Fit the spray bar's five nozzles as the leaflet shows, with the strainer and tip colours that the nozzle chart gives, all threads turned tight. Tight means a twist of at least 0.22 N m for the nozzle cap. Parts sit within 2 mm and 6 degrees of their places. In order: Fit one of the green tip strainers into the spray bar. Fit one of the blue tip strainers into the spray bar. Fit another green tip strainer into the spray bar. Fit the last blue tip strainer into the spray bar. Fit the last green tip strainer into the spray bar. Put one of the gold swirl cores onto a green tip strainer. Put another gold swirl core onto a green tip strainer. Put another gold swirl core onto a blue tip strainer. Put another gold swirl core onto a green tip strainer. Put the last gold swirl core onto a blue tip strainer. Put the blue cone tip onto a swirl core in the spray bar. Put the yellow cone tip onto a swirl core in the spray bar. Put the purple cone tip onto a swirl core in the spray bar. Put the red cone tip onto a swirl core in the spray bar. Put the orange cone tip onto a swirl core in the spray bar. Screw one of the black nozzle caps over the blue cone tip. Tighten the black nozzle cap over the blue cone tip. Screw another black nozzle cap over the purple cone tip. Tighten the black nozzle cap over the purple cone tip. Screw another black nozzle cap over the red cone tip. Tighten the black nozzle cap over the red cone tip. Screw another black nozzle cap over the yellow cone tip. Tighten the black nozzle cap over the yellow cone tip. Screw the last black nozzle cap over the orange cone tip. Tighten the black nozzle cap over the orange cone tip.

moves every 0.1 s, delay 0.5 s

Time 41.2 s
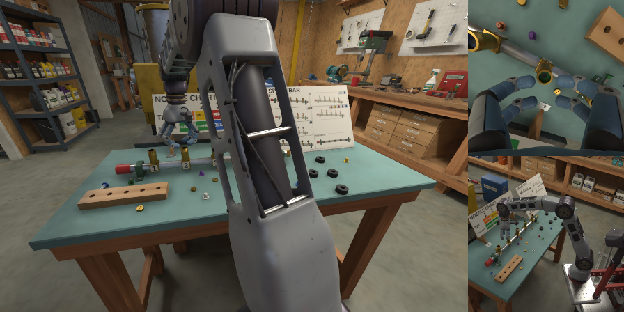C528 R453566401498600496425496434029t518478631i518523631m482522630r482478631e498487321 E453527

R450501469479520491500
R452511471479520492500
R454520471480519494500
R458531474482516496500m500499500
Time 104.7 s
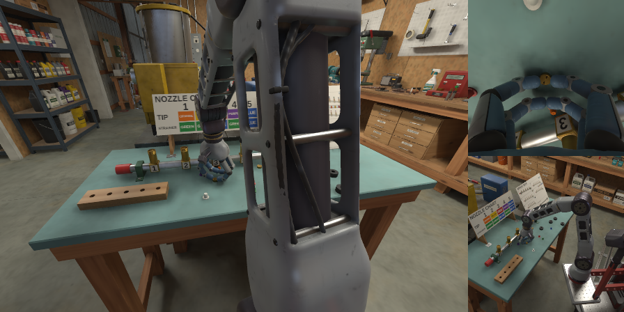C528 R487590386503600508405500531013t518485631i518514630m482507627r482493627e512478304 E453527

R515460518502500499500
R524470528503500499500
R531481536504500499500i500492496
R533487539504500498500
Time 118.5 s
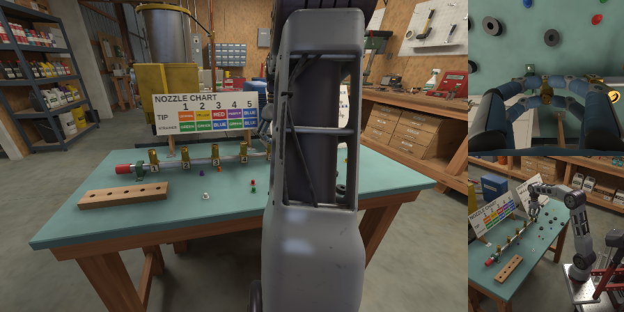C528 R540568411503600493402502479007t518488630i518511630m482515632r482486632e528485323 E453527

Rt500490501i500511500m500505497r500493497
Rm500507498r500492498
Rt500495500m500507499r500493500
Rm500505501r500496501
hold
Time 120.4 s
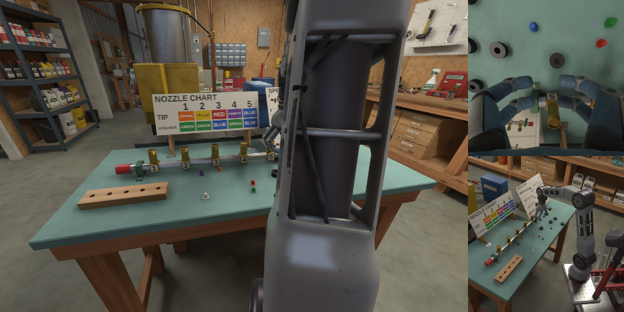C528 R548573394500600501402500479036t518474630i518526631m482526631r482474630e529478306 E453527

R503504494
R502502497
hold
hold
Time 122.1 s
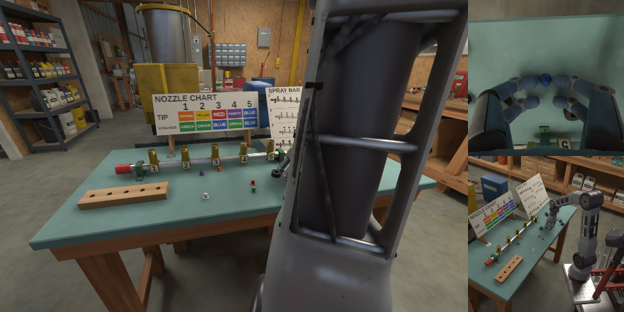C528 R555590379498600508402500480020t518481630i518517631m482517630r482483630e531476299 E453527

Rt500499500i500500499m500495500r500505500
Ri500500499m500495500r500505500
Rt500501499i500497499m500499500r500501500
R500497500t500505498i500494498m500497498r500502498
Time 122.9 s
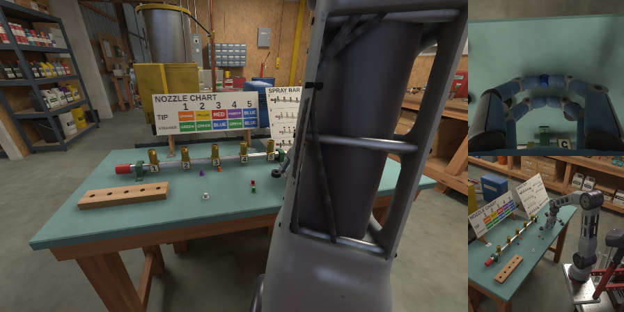C528 R555590379498600508402500480010t518485631i518511631m482507631r482493631e530476299 E453527

R484465537503500501500
R482465541503499501500
R481464542504499501500
R481469544504500501500
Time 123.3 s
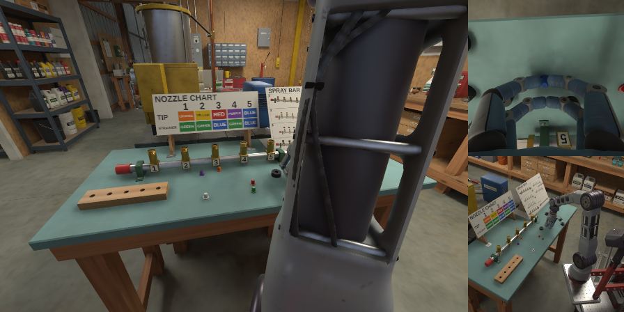C528 R555585381498600509402500480006t518487630i518510631m482506629r482494629e530476297 E453527

R481474546504500501500
R481485545504500501500
R483493540504500501500
R487500531
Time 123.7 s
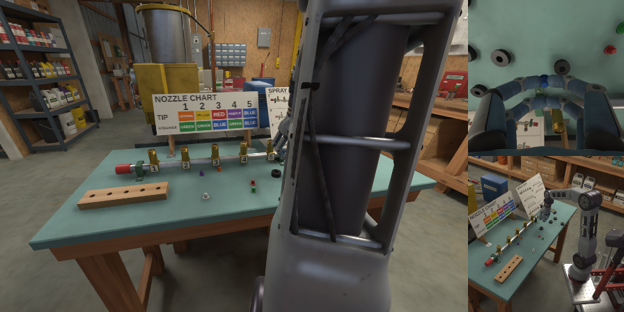C528 R547569398498599513402500479006t518487631i518510631m482506629r482494629e529477302 E453527

R491502520502500501500
R495502511
hold
hold
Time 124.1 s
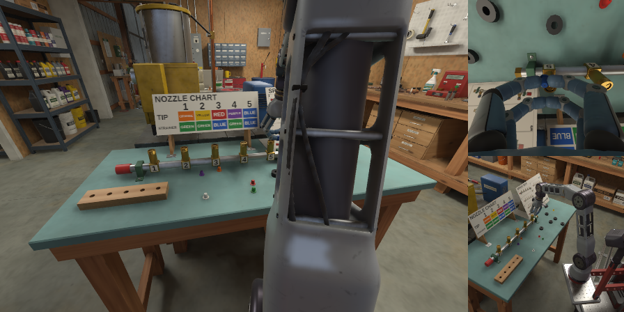C528 R540562413497598518402500480006t518487631i518510631m482506629r482494629e528479309 E453527

R500499500
hold
R500500500
hold
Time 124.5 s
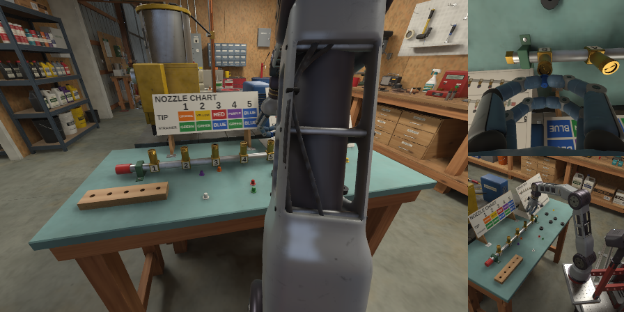C528 R537563421496598520402500480006t518487631i518510631m482506629r482494629e528482317 E453527

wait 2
R501505497500500501500i500489494m500493497
R501510494499500502500
R501511494
R500507497
R501504499
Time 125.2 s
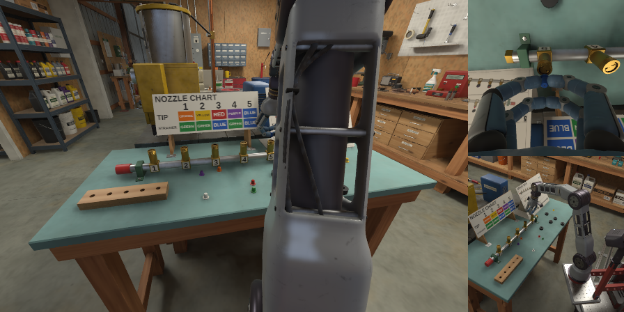C528 R537563421496598520402500480006t518487631i518510631m482506629r482494629e528482316 E453527

hold
R500501499
R500501499
R500501499497500499500
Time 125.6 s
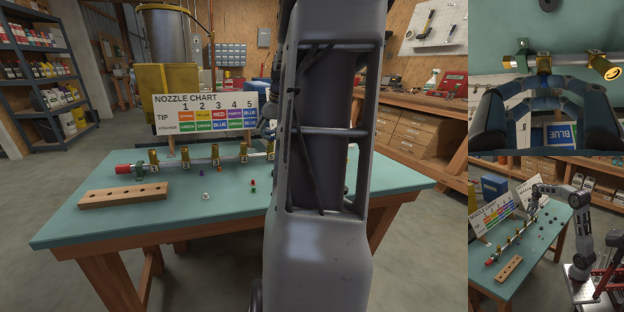C528 R537566419494598519402498480006t518487631i518509631m482505630r482494629e528482316 E453527

R500502501493500498500
R500502502491500498500
R500502502492500499500
R500502500495500499500
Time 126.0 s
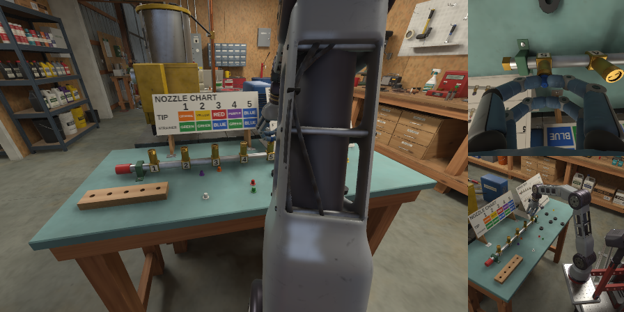C528 R537567419494598519402498480006t518487631i518509631m482505630r482494629e528482316 E453527

R500501500
hold
hold
hold
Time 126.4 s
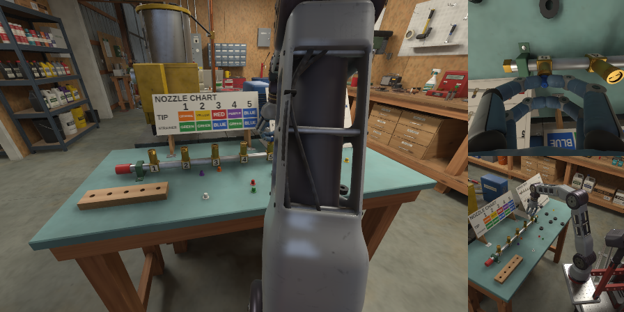C528 R537567419496599509402498480006t518487631i518509631m482505630r482494629e528484321 E453527

Rt500503499i500494497m500497498r500504498
Rt500501500i500499500m500499500r500501500
Rt500499500i500501500m500501500r500499500
hold
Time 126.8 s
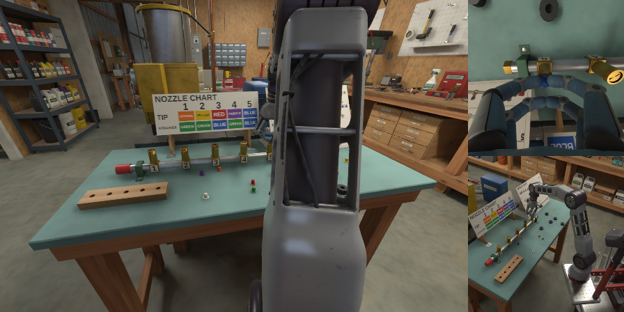C528 R537568419497600508402498480006t518487631i518509631m482505630r482494629e528485322 E453527

Rt500499500i500501500m500501500r500499500
Rt500498500i500501500m500501500r500499500
Rt500494500i500505500m500505500r500495500
Rt500490500i500511499m500512500r500490500
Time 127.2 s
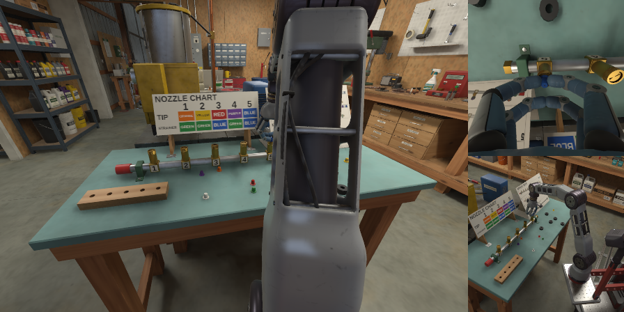C528 R537568419497600508402498480008t518487631i518510632m482506630r482493630e528485322 E453527

Rt500492500i500511499m500512500r500489501
Rt500497499i500506499
Rt500502500
Ri500499500r500498500
hold
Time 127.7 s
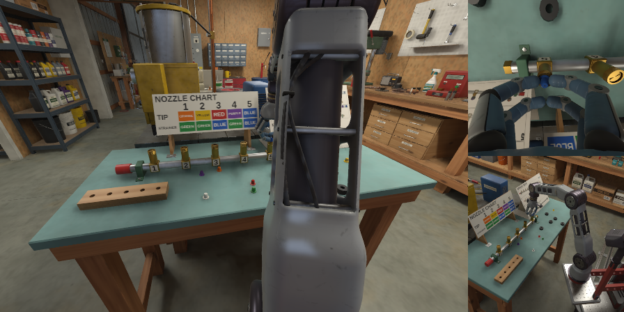C528 R537568419497600508402498480015t518482631i518513631m482509630r482490630e528485322 E453527

Rm500501500
hold
hold
R504491500t500497499i500503500m500504500r500496500
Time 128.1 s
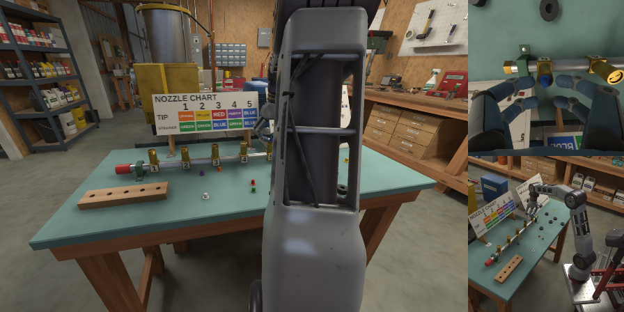C528 R537568419497600508402498480027t518478631i518521630m482520630r482481631e528485322 E453527

R512482500t500495499i500506500m500506500r500494500
R529480500
R546488500
R557497500500500500500i500501500m500501500
R559504500
R559507500
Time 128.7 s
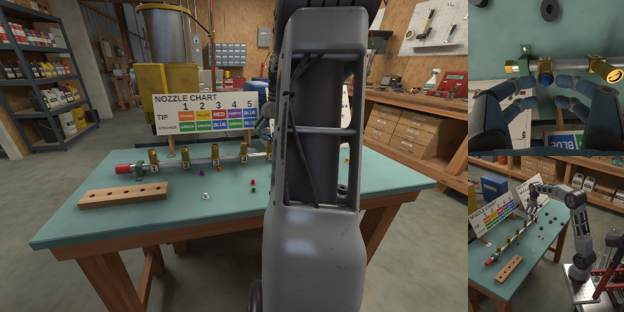C528 R538565419497600508402498480028t518478631i518521631m482522630r482478630e528485322 E453527

R559509500500500499500
R559509500
R559510499
R558514499501500499500
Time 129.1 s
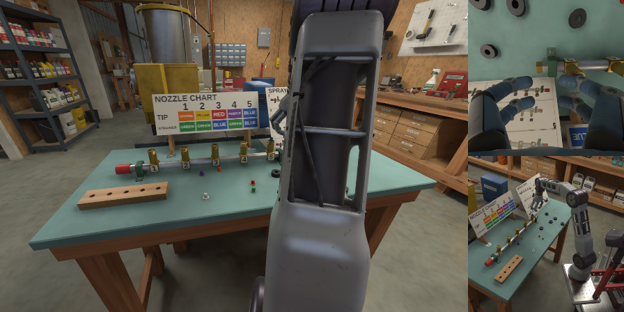C528 R557561419497600508402498480036t518474630i518526631m482526630r482474631e534486323 E453527

R556519500
R553526500
R550530500
R543529500
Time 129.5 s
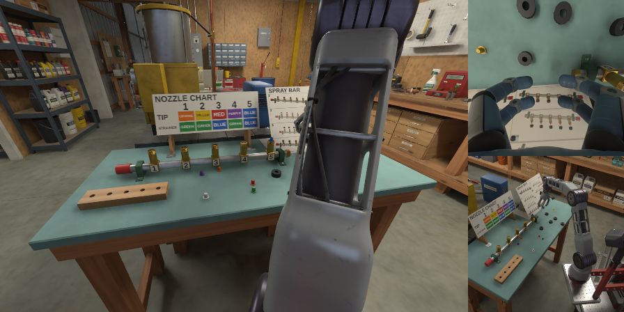C528 R581565419497600508402499480036t518474630i518526631m482526630r482474631e544490327 E453527

R536524500
R524516500
R515510499500500499500
R506504500
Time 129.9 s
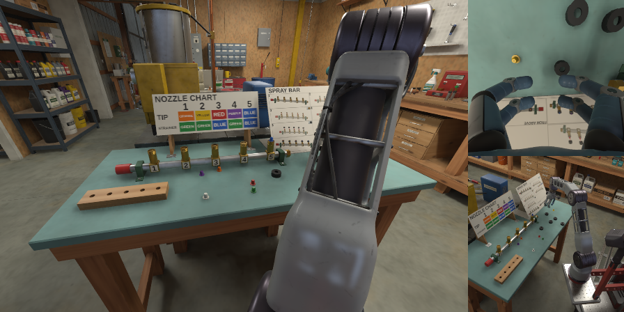C528 R603573419497600508402499480036t518474630i518526631m482526630r482474631e555496332 E453527

R503502500
hold
hold
hold
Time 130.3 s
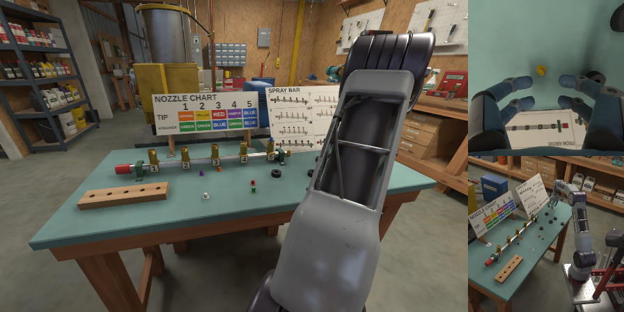C528 R616582419498600508402499479036t518474630i518526631m482526630r482474631e565504337 E453527

R500508501t500504500i500497500m500497500r500503500
R501515501t500506500i500495500m500495500r500505500
R501519501i500495500
R500515501i500495500m500495500r500505500
R500510501i500495500m500495500r500505500
R500505501t500501500i500495500m500495500r500505500
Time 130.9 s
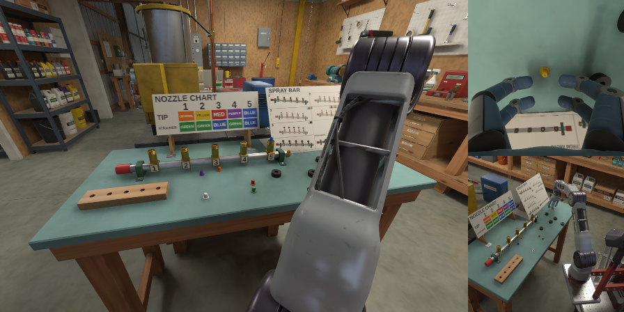C528 R617583419498600508402500479036t518474630i518526631m482526630r482474631e565505337 E453527

Rt500502500i500495500m500495500r500505500
Rt500503500i500495500m500495500r500505500
Rt500504500i500495500m500495500r500505500
Rt500504500i500495500m500495500r500505500
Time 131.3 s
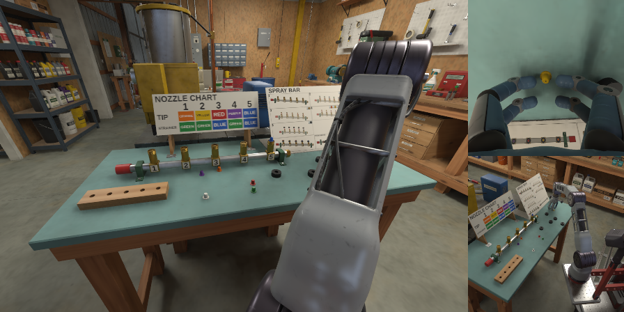C528 R617589420498600508402500479025t518480630i518521631m482521630r482479630e566506338 E453527

Rt500504500i500495500m500495500r500505500
Rt500504500i500495500m500495500r500505500
Rt500499500i500499500m500495500r500505500
Ri500500499m500495500r500505500
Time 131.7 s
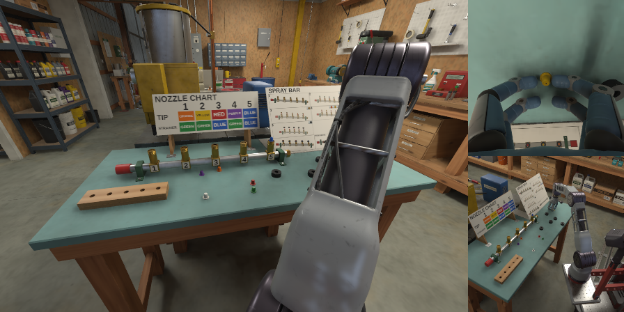C528 R617590420498600508402500479018t518482630i518515631m482516630r482484631e566506338 E453527

Rt500501500i500498499m500499500r500501500
R500497499t500504499i500495498m500498498r500502498
R500491499t500506498i500492496m500495496r500505496
R493483498t500506497i500490495m500493495r500507495
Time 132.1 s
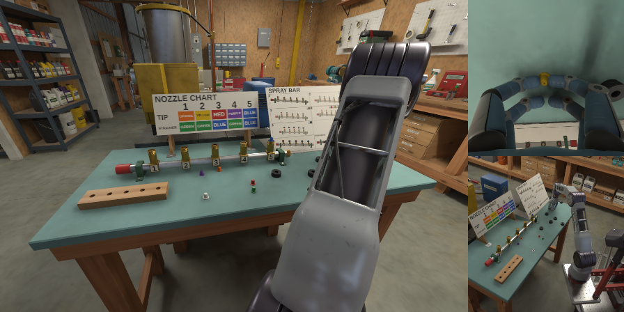C528 R617590420498600508402500479009t518486631i518511631m482510630r482490631e566506338 E453527

R479478497
R465474496501500500500t501507497i500490495m500493497r500507497
R455473496
R451473495501500500500
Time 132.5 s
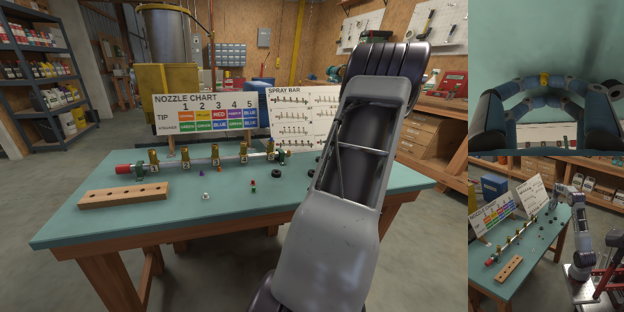C528 R617589420498600508402500479008t518486631i518510631m482507630r482493630e566506338 E453527

R449474496501500500500
R449474495
R449474495501500501500
R448475495
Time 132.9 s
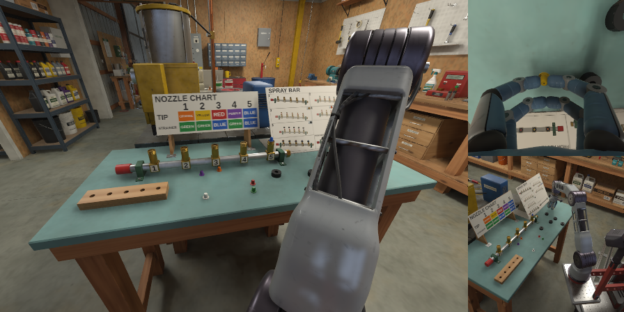C528 R608581418498600509402500480007t518487631i518509631m482506629r482494629e558498333 E453527

R448477495501500501500
R446482496
R445488495501500501500
R444495495501500501500
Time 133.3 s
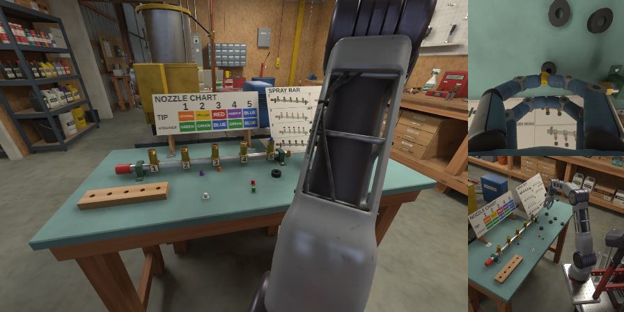C528 R588570416499599511402501480007t519487631i518510631m482506630r482494630e546489325 E453527

R444498494
R443501495501500501500
R443502495
R443501495501500501500
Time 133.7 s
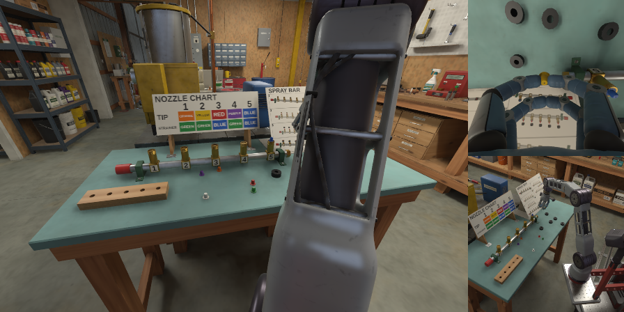C528 R569562415498599512402501480007t519487631i518510631m482506630r482494630e538484319 E453527

R443501495501500500500
R443501495502500500500
R443502495
R443501495501499501500
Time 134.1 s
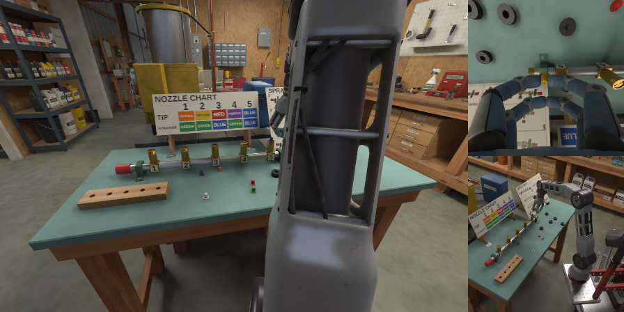C528 R543561412498599514402501480007t519487631i518510631m482506630r482494630e528480311 E453527

R444501495501499501500
R444502495501500501500i501490495r500507496
R443502494501500501500i501490495
R443502495501500501500i501490495
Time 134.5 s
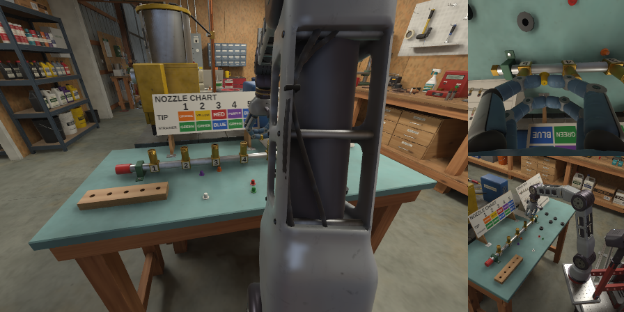C528 R523561411498599516402501480007t519487631i518510631m482506630r482494630e523479308 E453527

R443501495501500501500i502490495
R444501496501500501500i502490495
R444501495502500501500i502490495
R449502496i502490495
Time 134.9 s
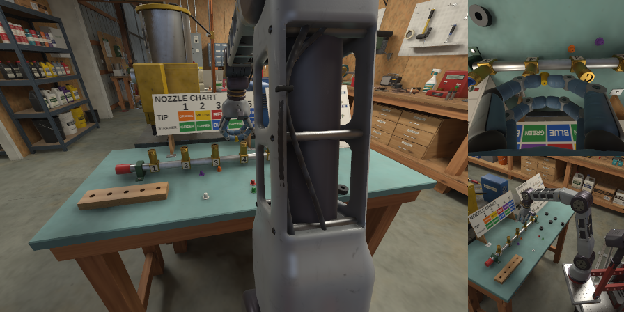C528 R497562408498598517402501480007t519487631i518510631m482506630r482494630e516479307 E453527

R456501496i502490495
R468501498i502490494
R479500498i502490494
R489500499i502490494
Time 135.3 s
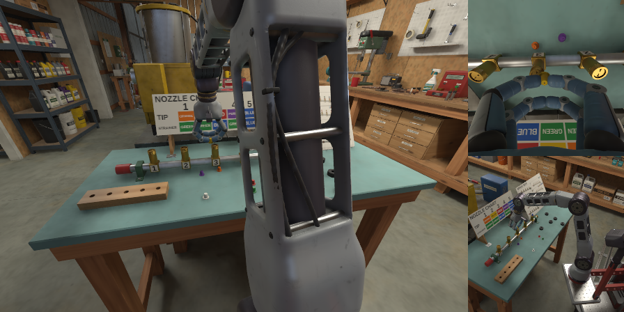C528 R474562406497598519402501480007t519487631i518510631m482506630r482494630e509480308 E453527

R495500499i502490495
Ri502490495
Ri502490495
Ri502490494
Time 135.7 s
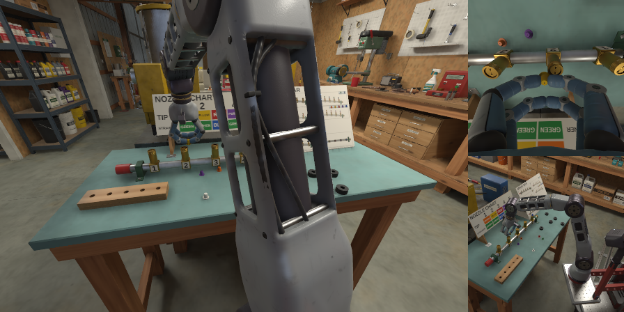C528 R458563405497598520402501480007t519487631i518510631m482506630r482494630e503481310 E453527

Ri502490494
Ri503490494
Ri503490495
Ri503490495
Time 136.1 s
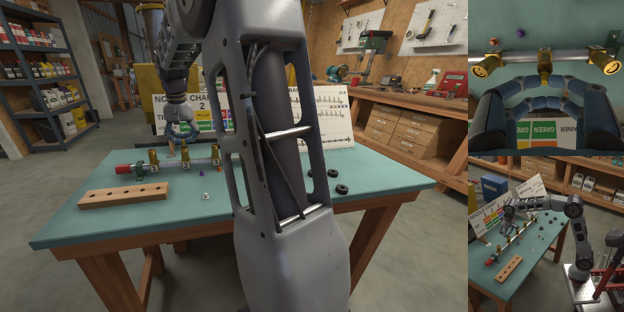C528 R456563404496598520402500480007t519487631i518510631m482506630r482494630e503482311 E453527

R500501500501500500500i503490495
R500503498503500501500i503490494
R500506496504500501500i503490494
R500507497503500501500i503490494
R500506499i503490495
R500504500i503490495
Ri503490494
R500501499i503490494
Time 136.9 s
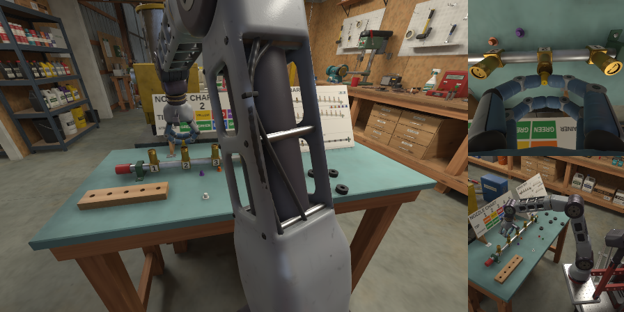C528 R456564404495597523402500480007t519487631i518510631m482506630r482494630e504481309 E453527

R501500498i503490494
R500501499497500499500i503490494
R500502500494500499500i504490494
R499504502491500498500t499506496i504490494
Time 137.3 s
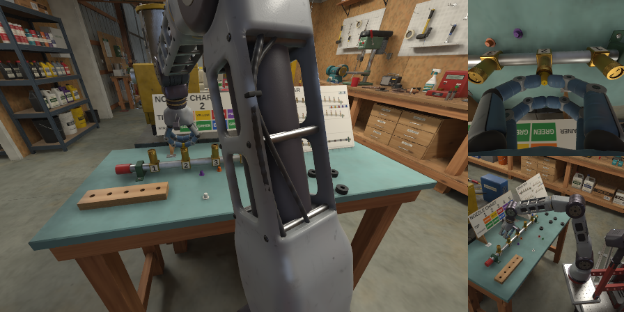C528 R456566404495597524402500480007t519487631i518510631m482506630r482494630e504481308 E453527

R500502502492500498500i504490495
R499502502494500499500i504490495
Rt500506497i504490495
R500501500i504490495
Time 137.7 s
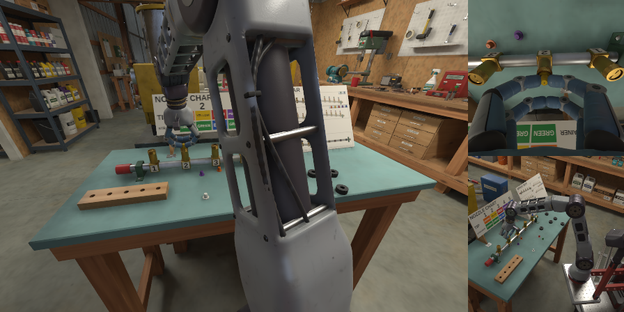C528 R456567403496598520402500480007t519487631i518509631m482506630r482494630e503481310 E453527

Ri504490495
Ri504490495
Rt500505498i503492496m500494497r500506497
Rt500502499i501496498m500498499r500503499
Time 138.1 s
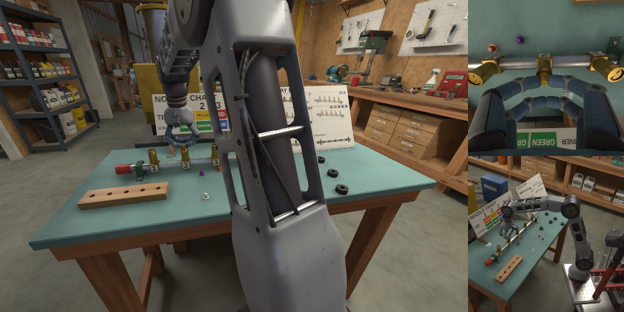C528 R456567403497599512402500480007t518487630i518509631m482506630r482494630e501483314 E453527

Rt500499500i500499500m500500501r500500501
R500500500i500501500m500501500r500499500
hold
Rt500499500i500501500m500501499r500499499
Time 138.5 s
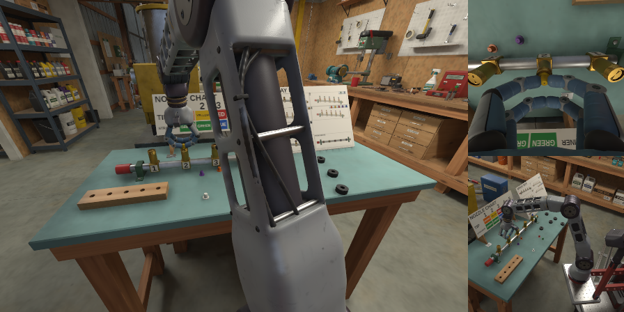C528 R456567403497599512402500480007t518487631i518510631m482506630r482494630e501483314 E453527

Rt500498499i500502499m500502499r500498499
Rt500494500i500507500m500507500r500493500
Rt500491500i500510499m500512500r500488500
Rt500494500i500508500m500511501
Rt500499500
Rt500502500
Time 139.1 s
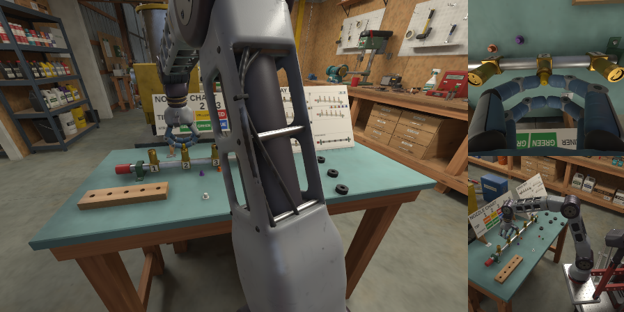C528 R456567403497599512402500480011t518484631i518511631m482508630r482492630e501483314 E453527

Rr500498500
hold
hold
hold
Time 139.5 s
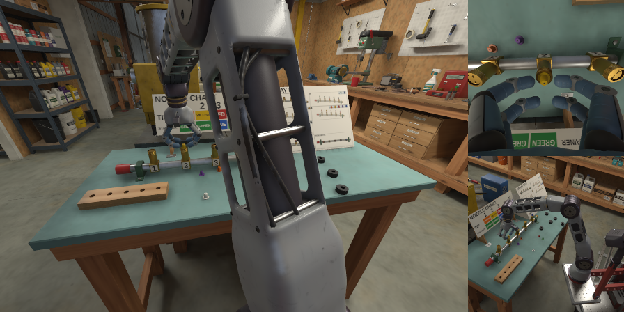C528 R456567403497599512402500480027t518477631i518520631m482518630r482482630e501483314 E453527

R506494496499500500500i500501500m500502500r500499500
R514489490497500499500
R524483480494500499500
R530486472491500498500
R534495467490500498500
R531513468490500497500
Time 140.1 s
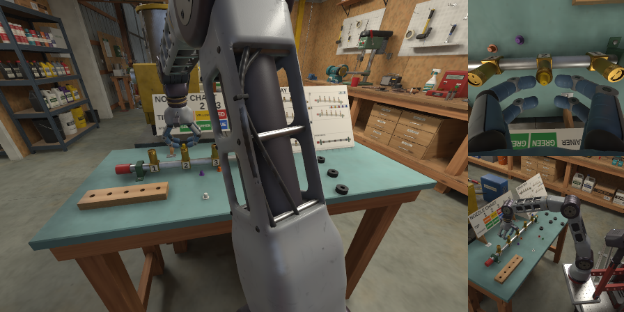C528 R456567403497599512402500480026t518479631i518521631m482520631r482479630e502483314 E453527

R521530478492500498500
R511543489494500498500
R504544497496500499500
R501537499
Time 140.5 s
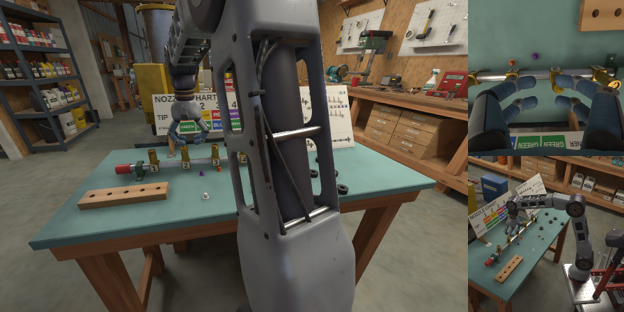C528 R468562393500600502402500480026t518479631i518521631m482522631r482479630e507480307 E453527

R500524500499500500500
R500515500
R500506500
R500503500
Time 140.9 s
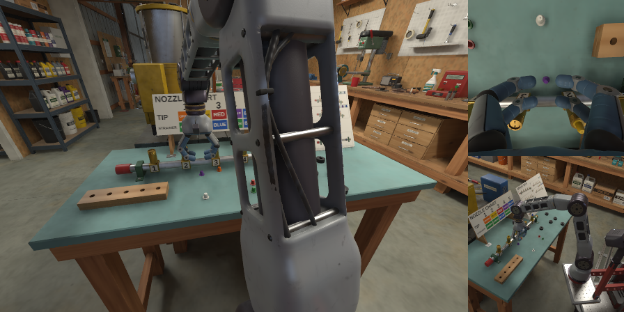C528 R474574386502600493402500480026t518479631i518521631m482522631r482479630e508480307 E453527

hold
hold
hold
R500508499
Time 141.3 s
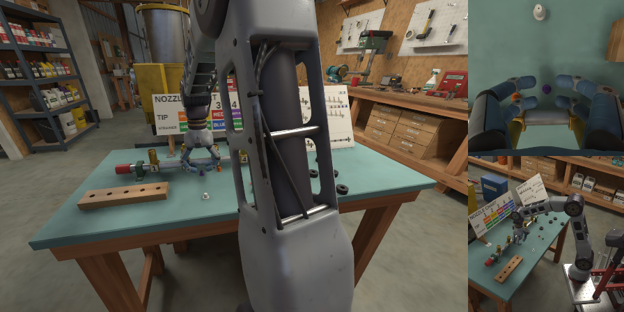C528 R474584386502600492402500480026t518479631i518521631m482522631r482479630e507481312 E453527

R499516498
R499518498
R500512499
R501507500
hold
